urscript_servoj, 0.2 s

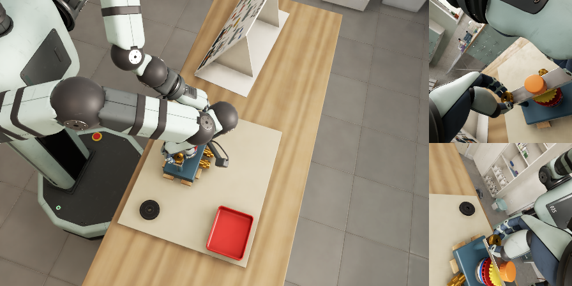R joints 121 -14 12 61 -34 -98 -148, 472 -57 129, -2 0 -100, -92 -39 1, 19, tips 12 23 104, 21 54 105, 5 56 106, -8 36 47. L joints 144 -4 44 118 50 -1 39, 470 69 131, 0 -1 -100, -94 -34 0, 19, tips 13 -23 104, 20 -55 105, 5 -54 105, -9 -36 47. Torso joints 699. Base. Camera 624 -369 936, -9 42 -90, 95 31 5
servoj([2.1124, -0.2530, 0.2027, 1.0669, -0.5988, -1.7093, -2.5841]) # right
rq_move(195) # right
set_thumb([0.012, 0.023, 0.104]) # right
set_index([0.021, 0.054, 0.105]) # right
set_middle([0.005, 0.056, 0.106]) # right
set_ring([-0.008, 0.036, 0.047]) # right
servoj([2.5085, -0.0634, 0.7627, 2.0647, 0.8803, -0.0171, 0.6811]) # left
rq_move(194) # left
set_thumb([0.013, -0.023, 0.104]) # left
set_index([0.020, -0.055, 0.105]) # left
set_middle([0.005, -0.054, 0.105]) # left
set_ring([-0.009, -0.036, 0.047]) # left
set_torso([0.699])
set_base([0.000, 0.000, 0.0000])

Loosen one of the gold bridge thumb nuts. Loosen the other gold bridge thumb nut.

servoj([2.1107, -0.2539, 0.2024, 1.0628, -0.5943, -1.7068, -2.5806]) # right
rq_move(242) # right
set_thumb([0.013, 0.039, 0.099]) # right
set_index([0.019, 0.046, 0.102]) # right
set_middle([0.005, 0.046, 0.102]) # right
set_ring([-0.008, 0.035, 0.047]) # right
servoj([2.5021, -0.0666, 0.7621, 2.0599, 0.8768, -0.0198, 0.6798]) # left
rq_move(240) # left
set_thumb([0.016, -0.040, 0.098]) # left
set_index([0.018, -0.045, 0.102]) # left
set_middle([0.005, -0.045, 0.102]) # left
set_base([0.000, 0.000, 0.0001])
